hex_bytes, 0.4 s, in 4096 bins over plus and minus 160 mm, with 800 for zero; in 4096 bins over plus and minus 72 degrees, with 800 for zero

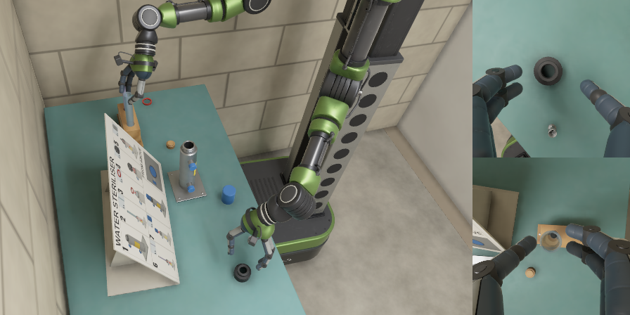R -219 966 992, -37 91 -20, -47 0 88, 34, tips 0 -26 145, 12 25 147, -12 25 147. L 161 1093 532, -14 92 -37, -93 0 38, 68, tips 0 44 146, 12 -41 147, -12 -42 147. Camera 1174, 9 78 62, 99 -12 0

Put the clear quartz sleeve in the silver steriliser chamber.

800800800800800800DA58008468008007BD8008007BD800800800800800800800759800800800800800800800800800
